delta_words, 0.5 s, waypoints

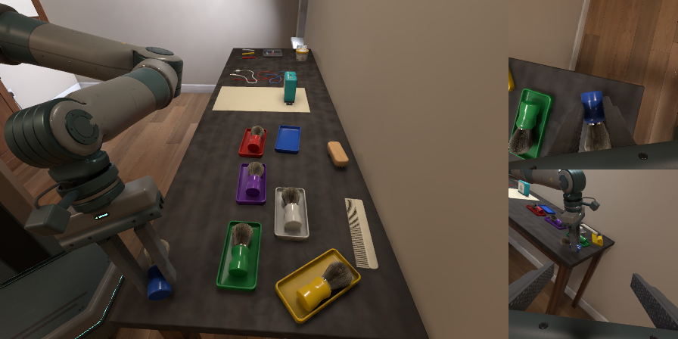R -455 245 -5, 88 31 36, 44 -23 -87, 128. L -160 397 194, 27 94 -21, -93 20 -31, 32. Camera 439, 0 65 76, 100 1 0

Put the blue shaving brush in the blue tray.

R right 0 tipaway 0 L right 36 up 57 away 77 cw 5 tipright 1 close 10
